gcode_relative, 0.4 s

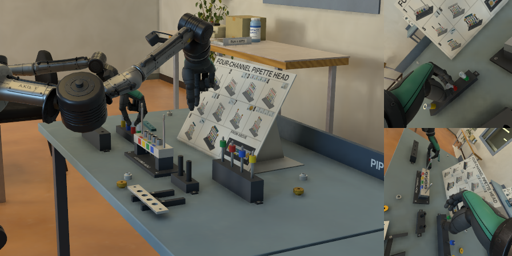R 612 -210 220, 1 1 -100, 49 87 1, 33, tips 15 23 124, 24 71 125, 6 71 125, -10 40 66, -22 39 60. L 627 273 64, 1 0 -100, -99 16 -1, 8, tips 15 -35 124, 24 -55 125, 6 -60 125, -10 -40 63, -21 -39 58. Base. Camera -50 -1624 548, 41 88 -24, 91 -42 0

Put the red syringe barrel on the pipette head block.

T1 G91 G1 X0.0 Y0.0 Z0.0 A0.0 B0.0 C0.0 S33.1
T2 G91 G1 X0.3 Y-1.0 Z23.5 A0.0 B0.0 C0.0 S0.0
T2 M100 (ring) 0.0 -0.9 -0.4
T2 M100 (little) -0.2 -0.1 -0.9
